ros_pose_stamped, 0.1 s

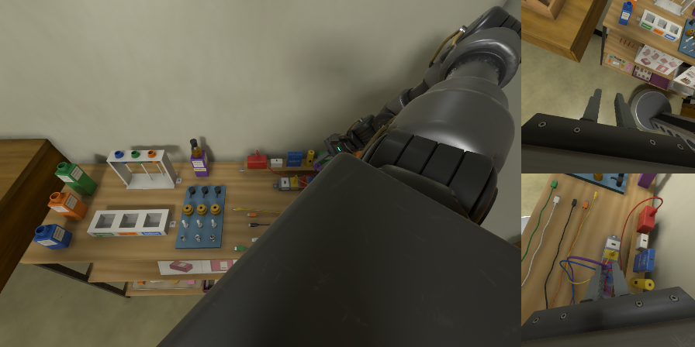R 296 -587 162, 43 38 -82, 88 -37 29, 16. L 454 534 357, 40 -30 -87, -60 -80 0, 25. Base. Head -48 53. Camera 100 -55 814, 40 -45 -80, -74 -67 0
right_pose: {position: {x: 0.2961, y: -0.5875, z: 0.1616}, orientation: {x: -0.772, y: -0.559, z: -0.302, w: 0.029}}
right_gripper: {position: 0.0159}
left_pose: {position: {x: 0.4540, y: 0.5339, z: 0.3574}, orientation: {x: 0.916, y: -0.308, z: 0.244, w: 0.084}}
left_gripper: {position: 0.0247}
base: {forward: 0.0000, left: 0.0000, turn_left: 0.000}
head: {pan: -0.837, tilt: 0.927}

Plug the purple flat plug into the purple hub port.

right_pose: {position: {x: 0.2781, y: -0.6201, z: 0.1360}, orientation: {x: -0.875, y: -0.404, z: -0.257, w: 0.079}}
right_gripper: {position: 0.0000}
left_pose: {position: {x: 0.4540, y: 0.5340, z: 0.3574}, orientation: {x: 0.916, y: -0.308, z: 0.244, w: 0.083}}
base: {forward: 0.0001, left: 0.0000, turn_left: 0.000}
head: {pan: -0.836, tilt: 0.927}
